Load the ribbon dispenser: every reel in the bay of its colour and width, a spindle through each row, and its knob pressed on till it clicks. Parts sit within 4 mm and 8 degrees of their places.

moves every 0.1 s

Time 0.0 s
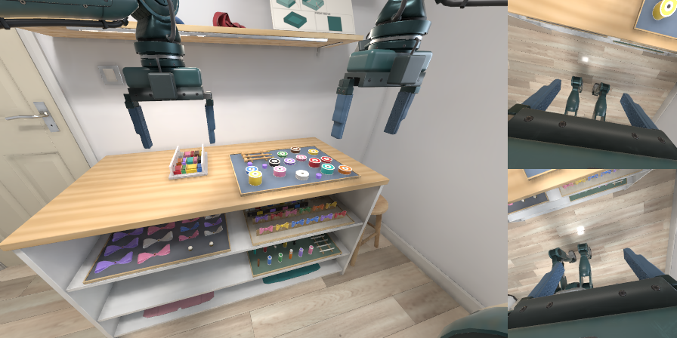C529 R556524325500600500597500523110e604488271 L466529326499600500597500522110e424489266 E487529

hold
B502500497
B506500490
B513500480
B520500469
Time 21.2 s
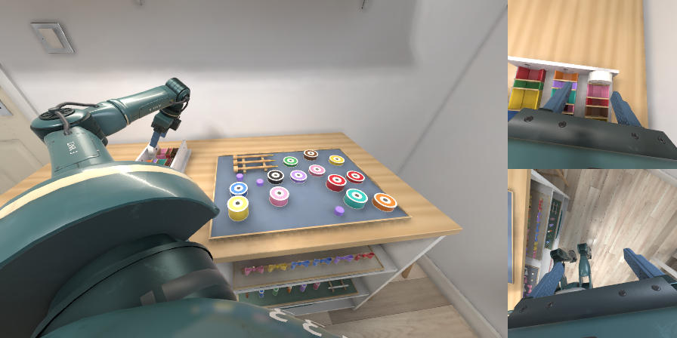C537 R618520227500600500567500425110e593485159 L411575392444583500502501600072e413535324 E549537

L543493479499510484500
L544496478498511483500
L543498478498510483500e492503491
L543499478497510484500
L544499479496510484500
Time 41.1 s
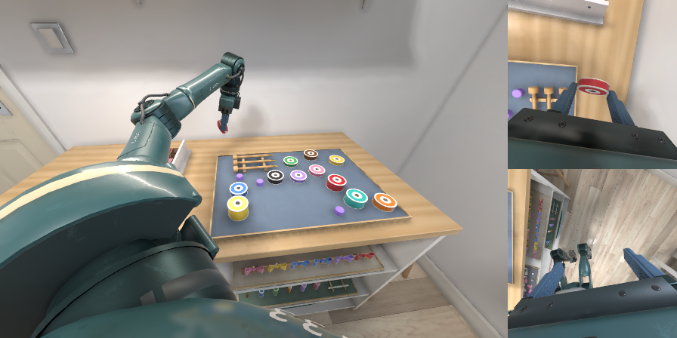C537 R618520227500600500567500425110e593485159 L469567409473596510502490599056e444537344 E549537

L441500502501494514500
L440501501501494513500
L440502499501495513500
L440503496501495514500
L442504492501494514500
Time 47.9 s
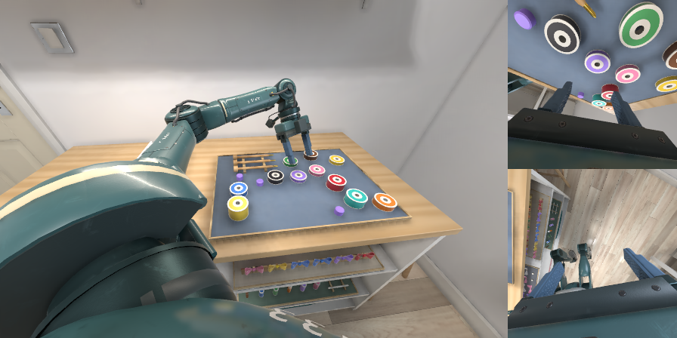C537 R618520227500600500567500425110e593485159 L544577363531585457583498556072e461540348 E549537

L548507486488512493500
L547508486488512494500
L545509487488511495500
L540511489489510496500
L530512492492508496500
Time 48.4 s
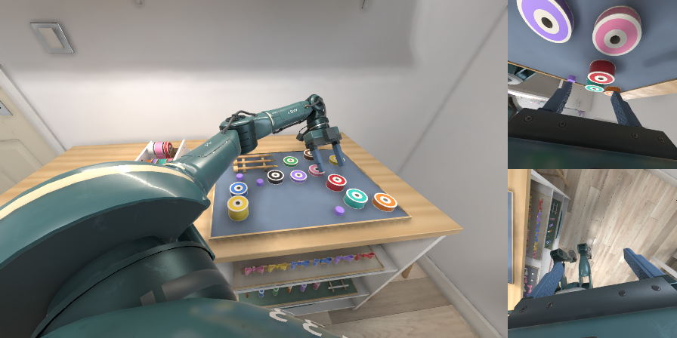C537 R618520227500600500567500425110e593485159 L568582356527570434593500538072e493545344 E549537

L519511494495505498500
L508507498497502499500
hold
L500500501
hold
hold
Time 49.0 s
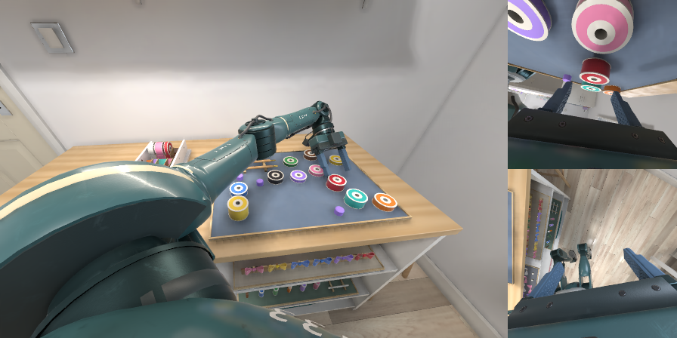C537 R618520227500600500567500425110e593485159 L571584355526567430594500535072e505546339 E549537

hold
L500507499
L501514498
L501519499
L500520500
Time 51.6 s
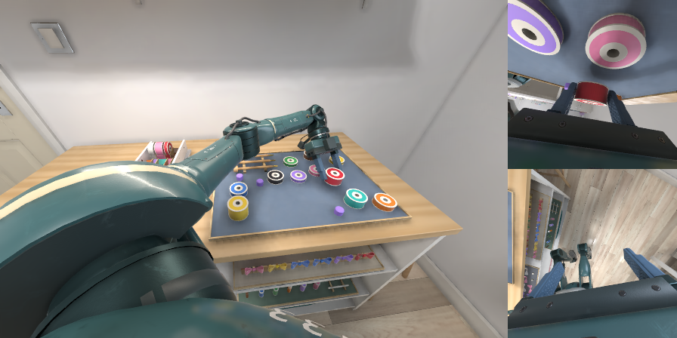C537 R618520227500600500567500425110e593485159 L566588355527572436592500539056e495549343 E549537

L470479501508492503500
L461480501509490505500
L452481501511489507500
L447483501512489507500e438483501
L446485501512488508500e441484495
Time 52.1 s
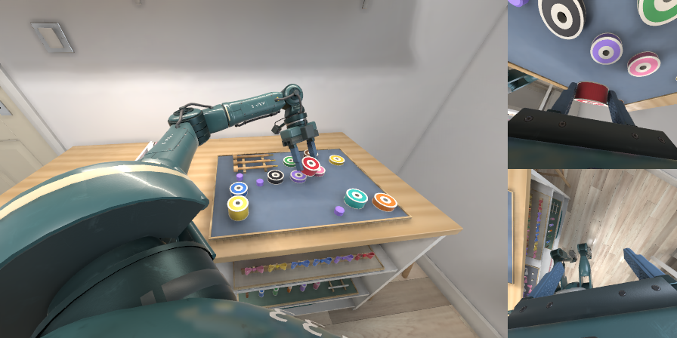C537 R618520227500600500567500425110e593485159 L545578355529584455584500554056e462542348 E549537

L446487501511488509500
L445489501511488509500
L444490501511488510500
L444491501510488511500
L443492502510488512500
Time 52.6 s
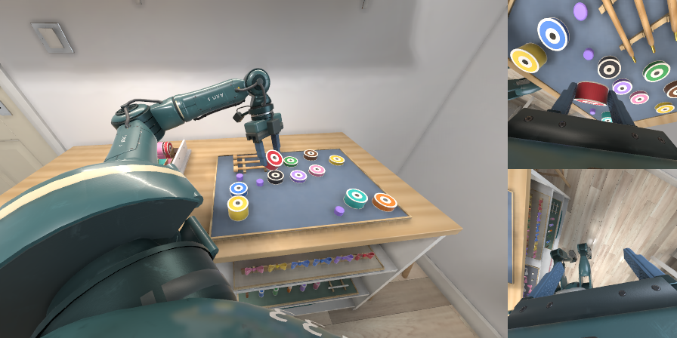C537 R618520227500600500567500425110e593485159 L513572355520596482567500574056e436538341 E549537

L443493502510488512500
L444493501509488512500
L444494501508488512500
L443495501507488513500
L444495501507488513500
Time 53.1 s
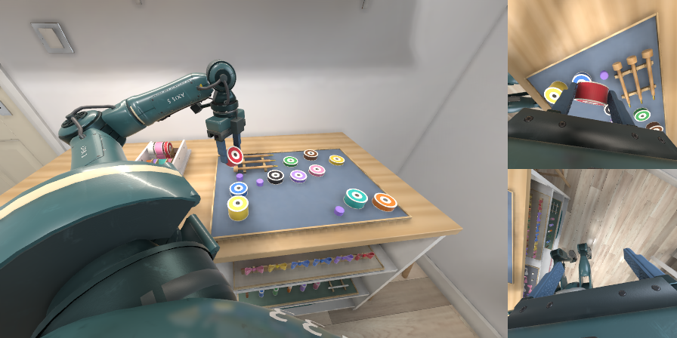C537 R618520227500600500567500425110e593485159 L482569355501600500549499587056e418538329 E549537

L449496501506489513500
L453497501505490512500
Re500500500 L451498501504489512500e481494478
L447497501505488513500e480485473
L445497501505488514500e480479470
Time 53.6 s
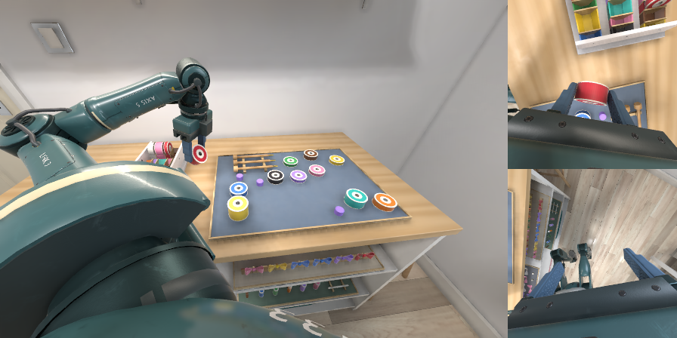C537 R618520227500600500567500425110e593485159 L458568355480598507531500595056e407536316 E549537

L444498501504488515500e483473469
L444499500503488515500e487466468
L445500500503488514500e493460469
L445501501502488514500e499456472
L446501501501488514500e506456478
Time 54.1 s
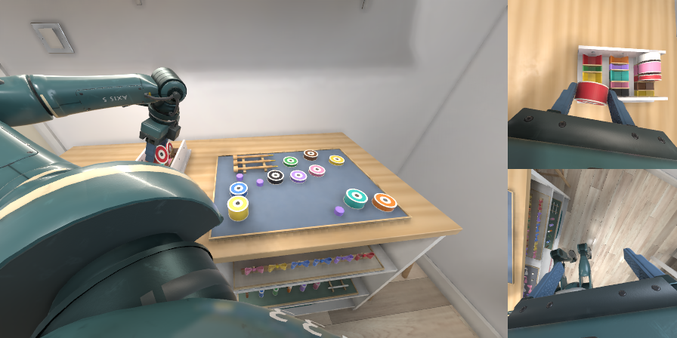C537 R618520227500600500567500425110e594485159 L424567355450587503507500600056e401517300 E549537

L448503500501488514500e511460486
L451504500501489514500e509474493
L460506500500491511500
L472509500499493508500
L484507500500496505500
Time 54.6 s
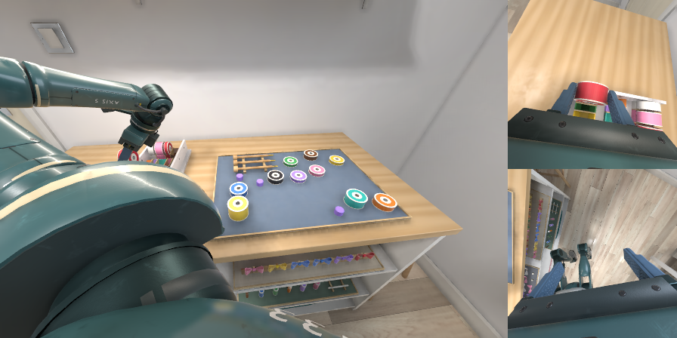C537 R618520227500600500567500425110e594485159 L404570355435575494490500600056e405505297 E549537

hold
L499500500
hold
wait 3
L503504500499500500500
L504508500498500500500
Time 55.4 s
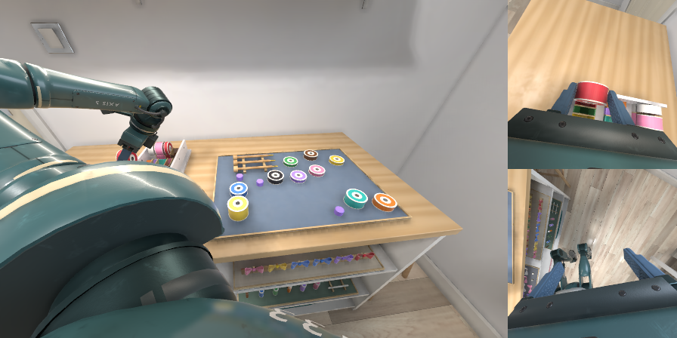C537 R618520227500600500567500425110e593485159 L403571355433574493489500599056e405505297 E549537

L503513500
L500516500
L499518500
L499518500
L499516500
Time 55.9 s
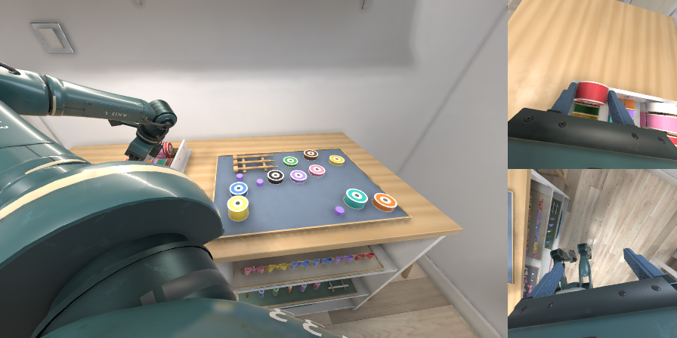C537 R618520227500600500567500425110e593485159 L403580355433574492489501599056e406508301 E549537

L499513499
L500511500
L500511500
L500509500
L500506500
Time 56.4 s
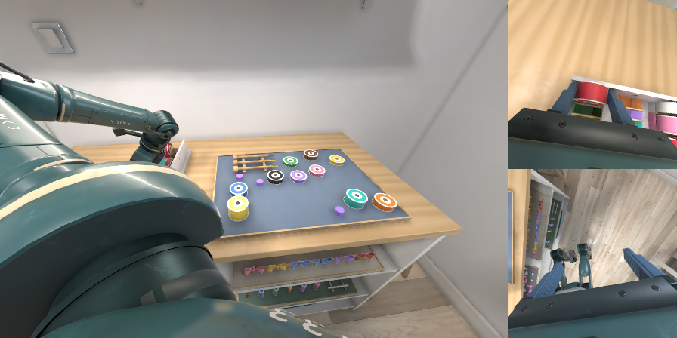C537 R618520227500600500567500425110e593485159 L403586355433574492489501599056e406509303 E549537

L500503500
L500501500
L500501500
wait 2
L500501500500500500516
hold
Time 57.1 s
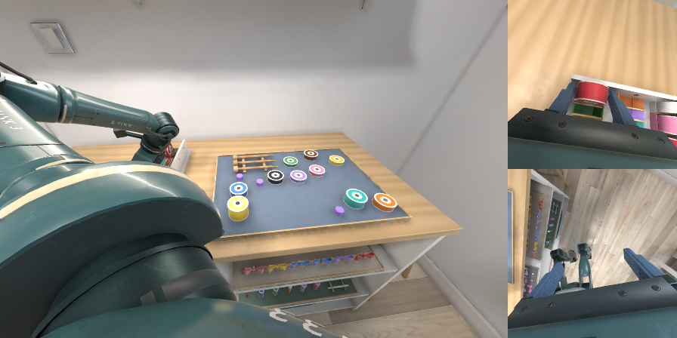C537 R618520227500600500567500425110e593485159 L403587355433574492489501599065e406509304 E549537

hold
hold
hold
hold
L500488500500500499500e497499493
L503476501500500498500
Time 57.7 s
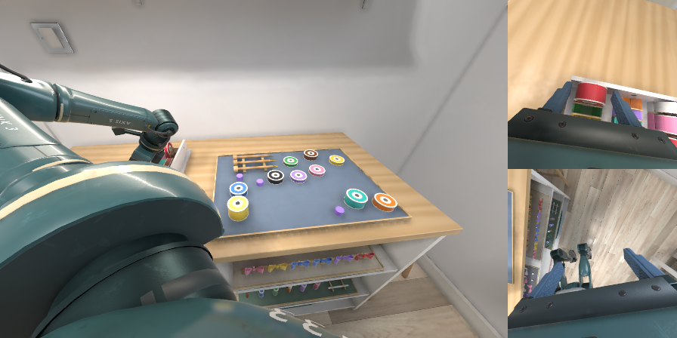C537 R618520227500600500567500425110e593485159 L403584355434575492489501599072e406509302 E549537

L518473504500501493500
L536477508501502487500
L548483511501503483500
L555489513501503482500
L558494514501503481500e501519518
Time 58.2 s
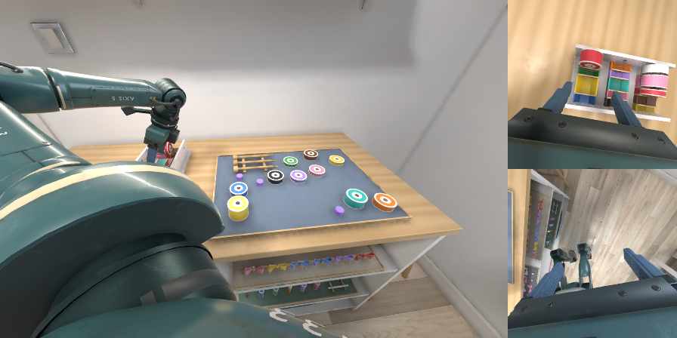C537 R618520227500600500567500425110e593485159 L426574361456590496494501600072e405511303 E549537

L558496514501503481500e503521521
L557498513501503481500e505521522
L557499514500503481500e508522524
L558500514500503481500
L559500514500503481500
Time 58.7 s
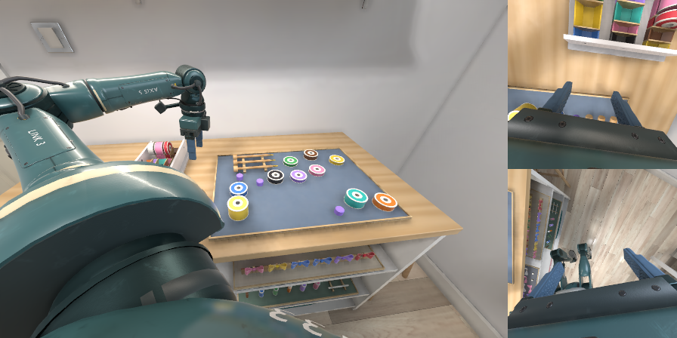C537 R618520227500600500567500425110e593485159 L457573368490599499500501600072e408523316 E549537

L557501514500503481500
L558502514500503480500
L558502514499504480500
L557503514499504481500
L558504514499503481500
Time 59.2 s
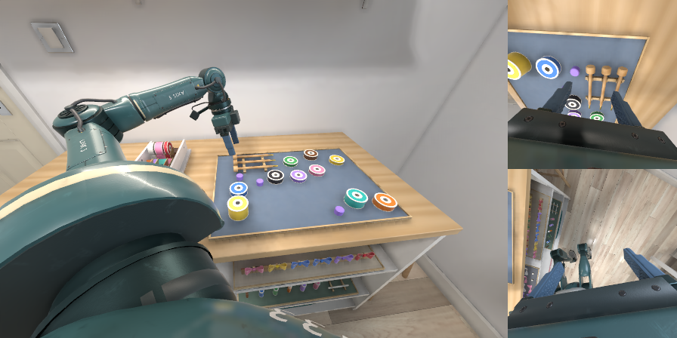C537 R618520227500600500567500425110e593485159 L489574376525597497507501600072e418535329 E549537

L558505514499503481500
L557505514499503481500
L557506514499503481500
L556507514498503481500e527520514
L555508514498502482500e529519513
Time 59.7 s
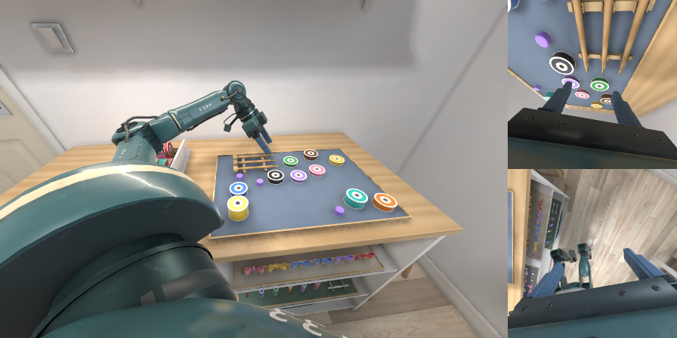C537 R618520227500600500567500425110e593485159 L517577383554584492513501599072e433548339 E549537

L551510513498502483500
L545512511498502485500
L533514509499501488500
L520513506500501492500
L508508503500501496500
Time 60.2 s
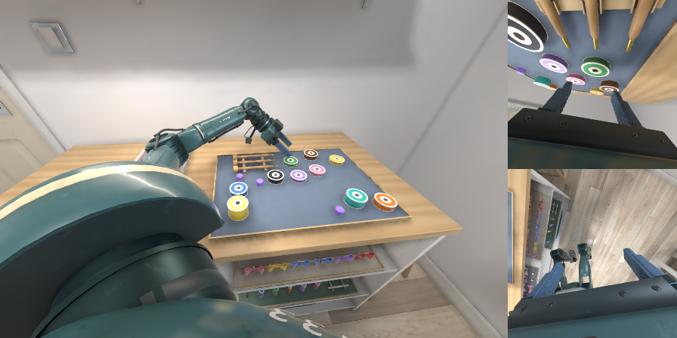C537 R618520227500600500567500425110e593485159 L538583389573567487517501599072e446557343 E549537

L503503501500500498500
hold
L499500500
hold
hold
hold
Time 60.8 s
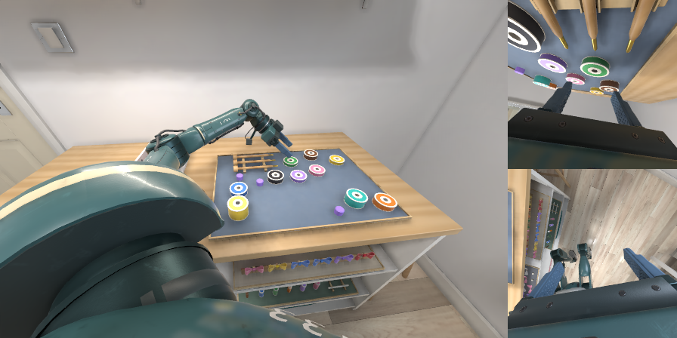C537 R618520227500600500567500425110e593485159 L538583389573567487517500599072e446557343 E549537

L502507498
L504515497
L503520498
L501521499
L500518500
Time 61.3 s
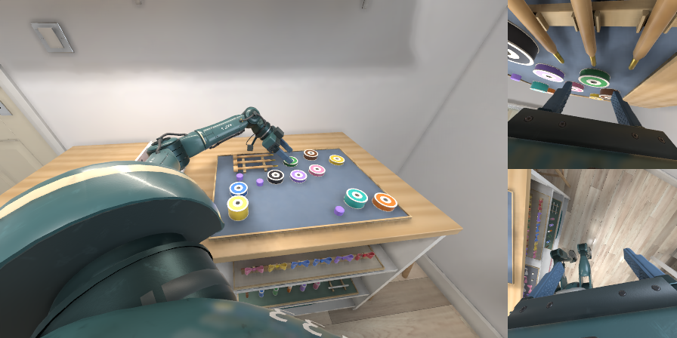C537 R618520227500600500567500425110e593485159 L539590388573567487517500599072e446560342 E549537

L500514500
L500508500
L501504500
L500502500
hold
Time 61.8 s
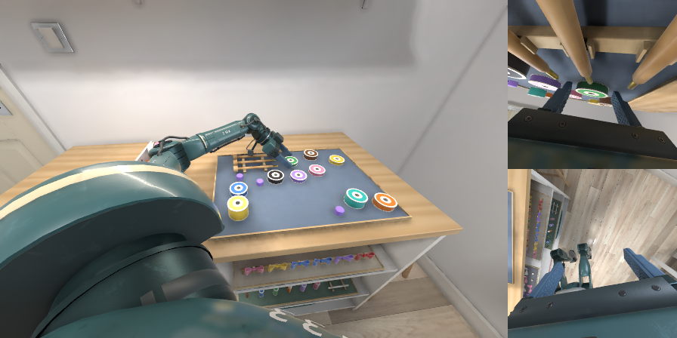C537 R618520227500600500567500425110e593485159 L539595388573567487517500599072e446561342 E549537

hold
L500499500500500501460
L500499500500500501460
L501500500500500500460
L500500500500500500460
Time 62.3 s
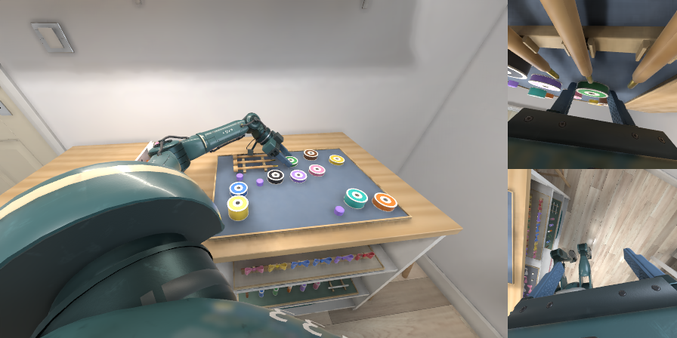C537 R618520227500600500567500425110e593485159 L539595388573567487517500599057e446561342 E549537

L500501500500500500490
L500500500500500500490
L500500500500500500490
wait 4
L497490499501500501500
L491478498501499504500
L480470495502498509500
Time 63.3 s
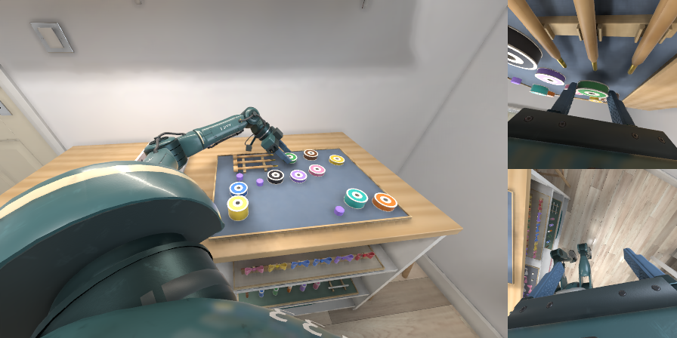C537 R618520227500600500567500425110e593485159 L537589387570570489516500599056e445559342 E549537

L468470491503497514500
L458473489504496516500
L453477488504496517500
L450481488503496518500
L448484488503496519500
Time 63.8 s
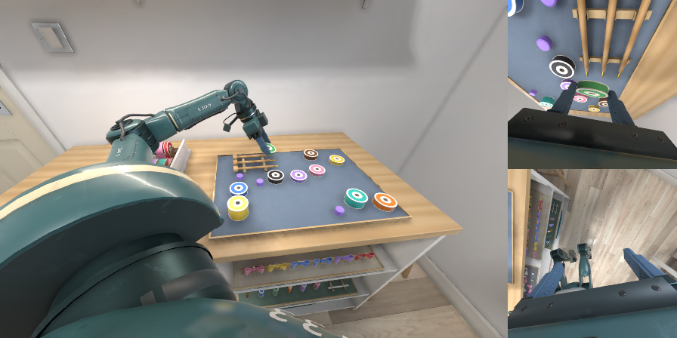C537 R618520227500600500567500425110e593485159 L513576381546589499508497600056e431546338 E549537

L447486487503496519500
L447488486502496519500
L446490487502496519500
L446492487502496518500
L446493487502495518500
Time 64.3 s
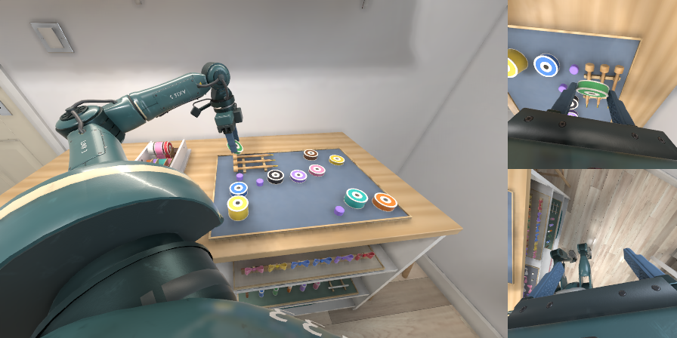C537 R618520227500600500567500425110e593485159 L484570374513599507501493600056e418536329 E549537

L446494487501495519500
L446495487501496519500
L446495487501496519500
L445497487501496519500
L445498487501495519500e487466471
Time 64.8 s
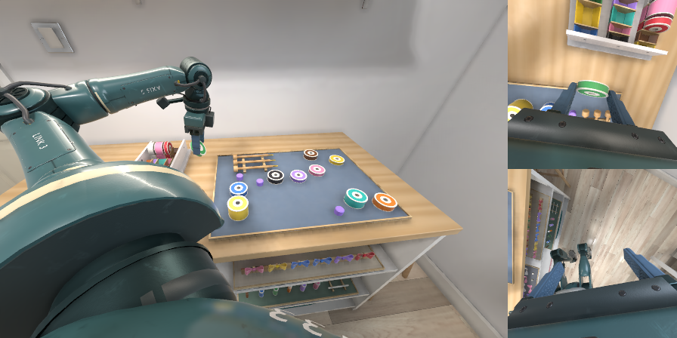C537 R618520227500600500567500425110e593485159 L454568367478597509496490599056e409525317 E549537

L445499487501495519500e492458469
L446498487500496518500e497458470
L446500487500496518500e500466473
L446502487500495518500
L449504488500496518500
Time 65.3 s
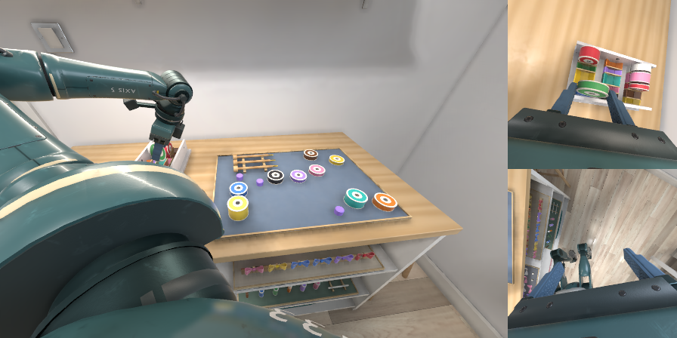C537 R618520227500600500567500425110e593485159 L427568360449586506491488599056e407506302 E549537

L454505490500496516500
L466508492500497512500
L479509495500498508500
L490506498500499505500
L497502499
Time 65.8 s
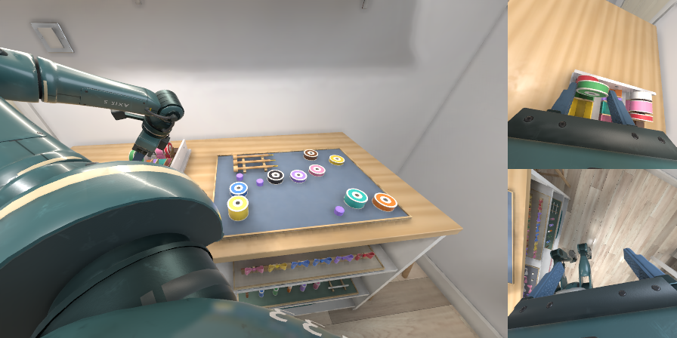C537 R618520227500600500567500425110e593485159 L411571356432574503489486598056e408501299 E549537

hold
hold
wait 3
L501503501
L501507501
L501512501500499500500
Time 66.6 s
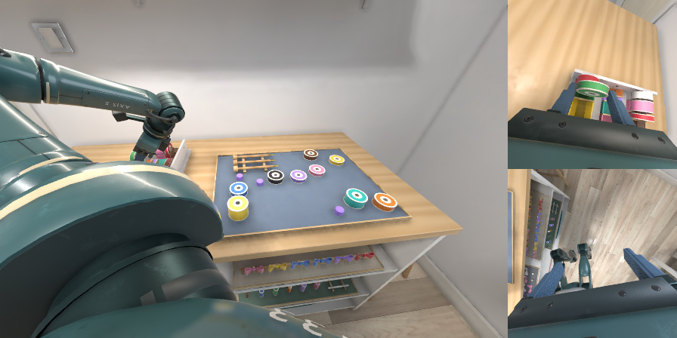C537 R618520227500600500567500425110e593485159 L411573356432573503489486598056e408502300 E549537

L501514501
L500516500
L500517500
L500516500
L500514500
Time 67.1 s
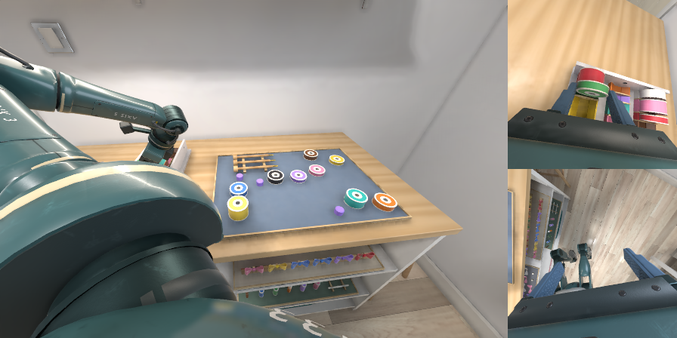C537 R618520227500600500567500425110e593485159 L411581356432573502488486598056e409504304 E549537

L500512500500500499500
L500510500
L500508500
L501506500e498506503
L500504500
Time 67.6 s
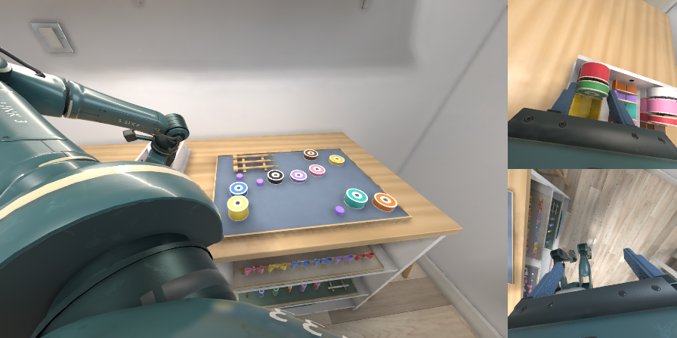C537 R618520227500600500567500425110e593485159 L411586356433574502488486598056e408507306 E549537

L500502500
hold
hold
L500501500500500500516
hold
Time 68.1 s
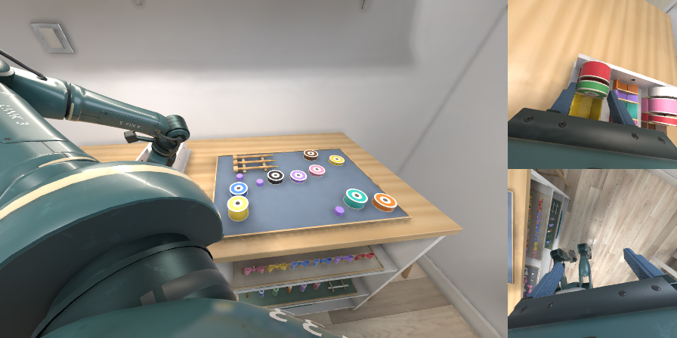C537 R618520227500600500567500425110e593485159 L412587356433574502488486598058e408507306 E549537

hold
hold
hold
hold
L500487500
L504475501500500499500
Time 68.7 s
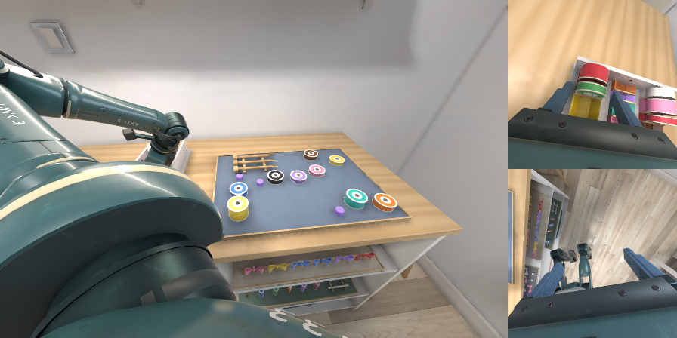C537 R618520227500600500567500425110e594485159 L412584356433574502488486598072e408507305 E549537

L521474504500497494500
L538479507501493489500
L550485510501492486500
L555490511502492486500e508512523
L558494511502491486500e510519528
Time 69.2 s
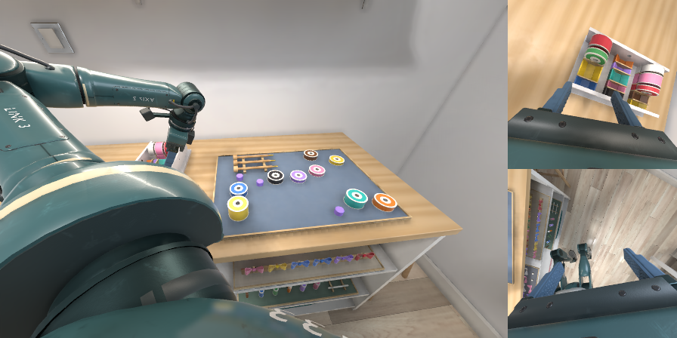C537 R618520227500600500567500425110e594485159 L432575361448586498475487596072e410510310 E549537

L558496511503491486500e510528530
L558498511503491485500e511534530
L558499511504491485500
L558499511505492486500
L556499511505492486500
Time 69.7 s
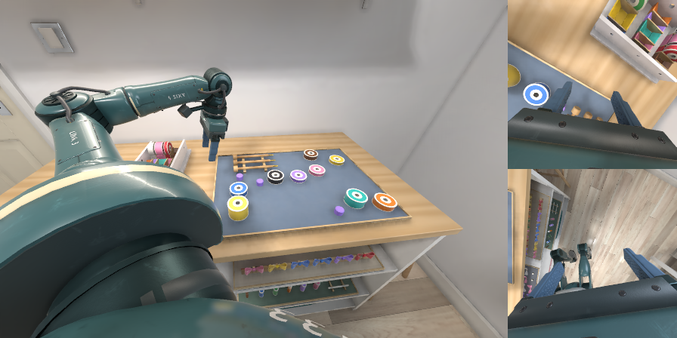C537 R618520227500600500567500425110e593485159 L467573367476597498455490589072e417529327 E549537

L544501509504493489500
Re500500499 L532501507503495493500e519527515
L526500505503496494500
L527498505504496494500
L532501506504496493500
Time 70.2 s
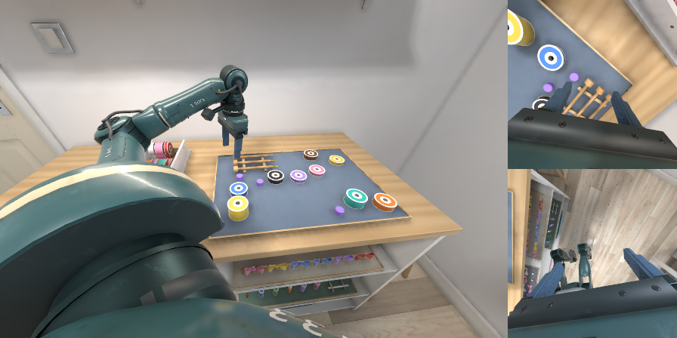C537 R618520227500600500567500425110e593485159 L485573371489599503446492584072e427544336 E549537

L543502509505494490500e524513513
L554501511506492488500e529513514
L559501511508492488500e532510514
L559502511509492488500e533510512
L559502512509491487500e533511510
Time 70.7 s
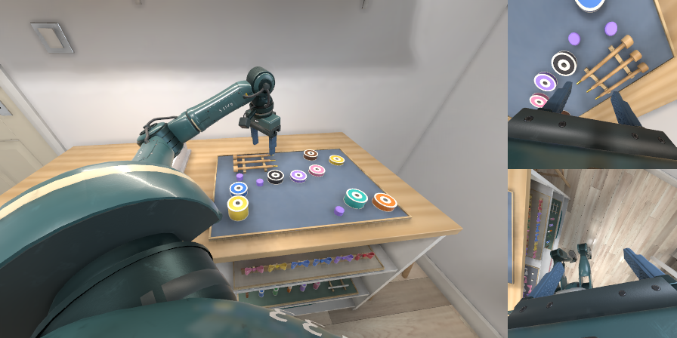C537 R618520227500600500567500425110e593485159 L514574377509598516433494574072e443550343 E549537

L558503512509491487500
L557504511510491488500
L558504511510492489500
L558505512510492489500
L558506512511491490500
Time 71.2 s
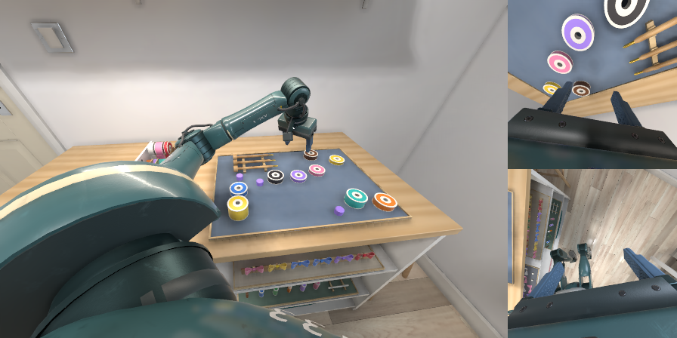C537 R618520227500600500567500425110e593485159 L546576383525590536421497561072e463556346 E549537

L557506511511491490500
L556506511512492490500
L556508512512492491500
L554509511512492492500
L550511510511492492500
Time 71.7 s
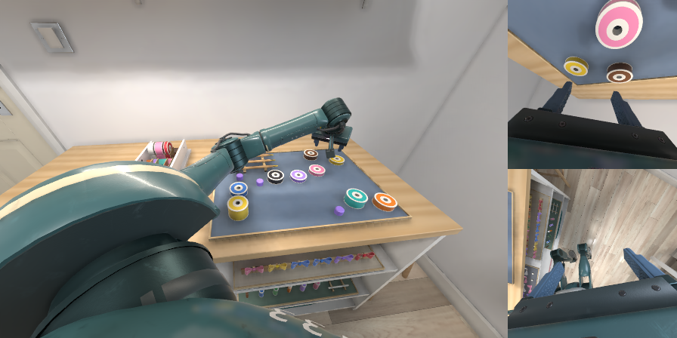C537 R618520227500600500567500425110e593485159 L576579389531575558412499548072e487560344 E549537

L542512508510493494500e533501489
L530513506508495496500e522496493
L518510504505497497500e512496496
L506507503502499498500e503499499
L501502501501500499500
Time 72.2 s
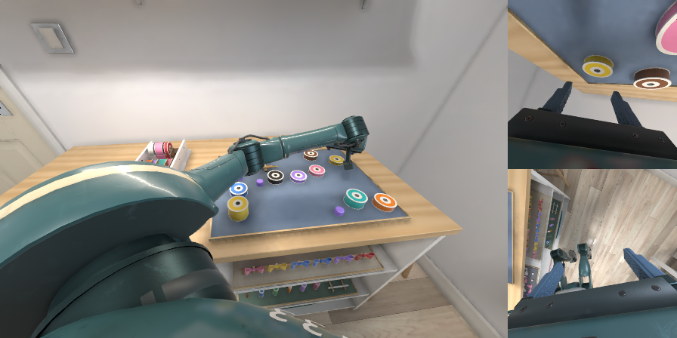C537 R618520227500600500567500425110e593485159 L587584392531567567409500542072e498559340 E549537

hold
hold
hold
hold
L499507500e498500501
L499514499e497499502
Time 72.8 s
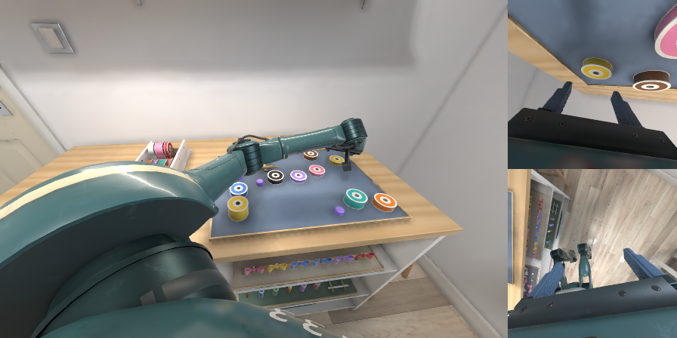C537 R618520227500600500567500425110e593485159 L587585392531567567409500542072e497560341 E549537

L499519500e497501501
L499519500
L499517500
L500513500
L500509500
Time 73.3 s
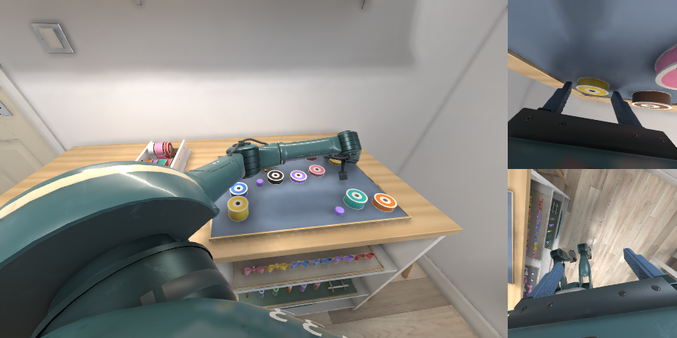C537 R618520227500600500567500425110e593485159 L587594392531567567409500542072e496562340 E549537

L500505500
hold
hold
L500500500500500500460
L500500500500500500460
L500500500500500500460
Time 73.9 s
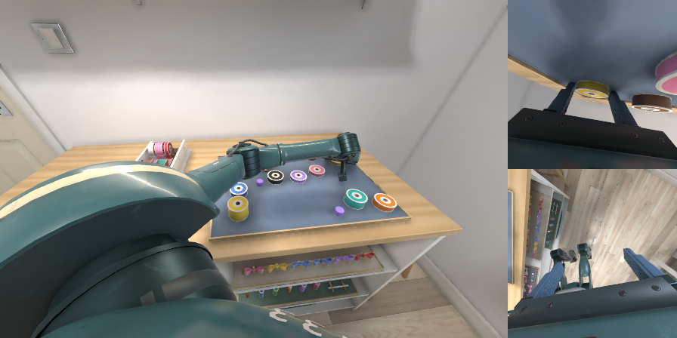C537 R618520227500600500567500425110e594485159 L587595392531567567409500542058e496562340 E549537

L500500500500500500460
L500500500500500500490
L500500500500500500490
L500500500500500500490
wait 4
L496490500499498501500
L491480501497496501500
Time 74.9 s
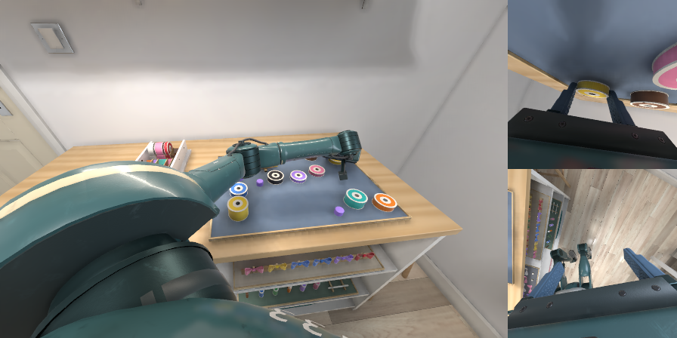C537 R618520227500600500567500425110e593485159 L586592392530568567408500540057e496562340 E549537

L482474502494492502500
L473476501491488504500
L467478502490486504500
L463482502489485503500
L461485503489485503500
